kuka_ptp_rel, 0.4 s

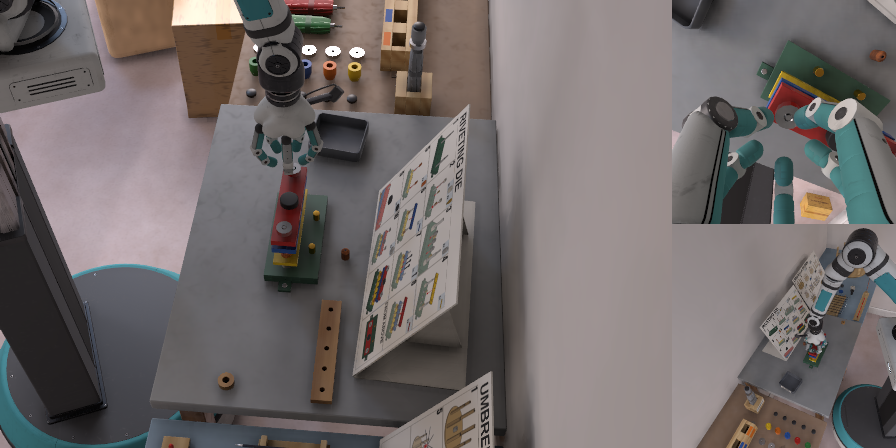R joints 21 41 123 0 16 118, 446 -150 162, 0 0 -100, -76 -65 0, 40, tips 0 -28 147, 27 -9 146, 16 22 146, -16 22 146, -27 -8 146. Torso joints 885. Base. Camera 191 -1216 1346, 19 59 -79, 95 -31 0

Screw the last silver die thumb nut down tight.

PTP_REL {A1 -0.30, A2 -11.55, A3 11.87, A4 -0.05, A5 -0.26, A6 0.35}
GRIP(59.4)
SET_thumb({thumb_x 0.0, thumb_y -6.4, thumb_z 0.0})
SET_index({index_x 6.7, index_y -1.4, index_z 0.0})
SET_middle({middle_x 3.9, middle_y 5.1, middle_z 0.0})
SET_ring({ring_x -3.8, ring_y 5.1, ring_z 0.0})
SET_little({little_x -6.7, little_y -1.8, little_z 0.0})
